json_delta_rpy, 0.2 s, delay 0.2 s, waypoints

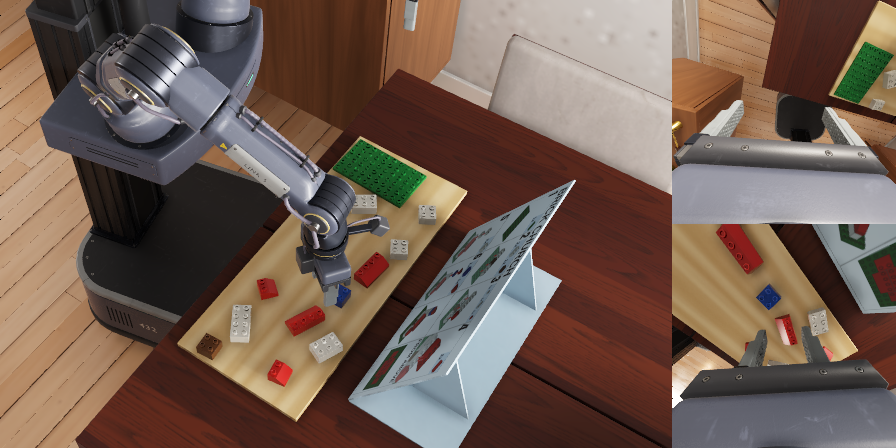R 514 -373 109, -1 1 -100, 66 -75 -1, 47. L 478 203 246, 0 0 -100, 0 -100 0, 110. Base. Camera 797 -1137 1391, -20 56 -81, 93 36 3

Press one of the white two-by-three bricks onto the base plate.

{"right": {"position": {"x": 30.2, "y": -58.5, "z": -45.6}, "rotation": {"roll": -0.2, "pitch": 0.0, "yaw": 12.3}}, "left": {"position": {"x": -0.4, "y": 0.4, "z": 0.1}}, "base": {"forward": 0.2, "left": 0.2, "turn_left": 0.0}}
